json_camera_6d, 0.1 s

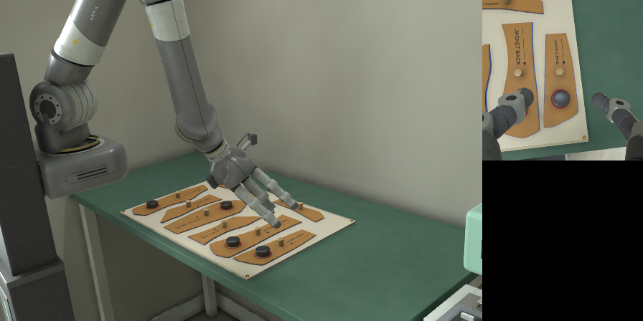R 39 106 1319, 51 70 51, 54 21 -82, 75, tips 0 -49 176, 30 124 157, 0 48 178, -30 125 157. Base. Camera 660, -8 -95 -31
{"arm": {"position": [0.039, 0.106, 1.319], "rotation": [0.672, -0.689, 0.271, 0.540, 0.206, -0.816], "gripper": 0.075, "thumb": [0.000, -0.049, 0.176], "index": [0.030, 0.124, 0.157], "middle": [0.000, 0.048, 0.178], "ring": [-0.030, 0.125, 0.157]}, "base": [0.000, 0.000, 0.000]}

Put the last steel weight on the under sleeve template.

{"arm": {"position": [0.039, 0.103, 1.317], "rotation": [0.672, -0.689, 0.271, 0.542, 0.209, -0.814], "gripper": 0.075, "thumb": [0.000, -0.050, 0.176], "index": [0.030, 0.125, 0.157], "middle": [0.000, 0.049, 0.178], "ring": [-0.030, 0.125, 0.157]}, "base": [0.000, 0.000, 0.000]}
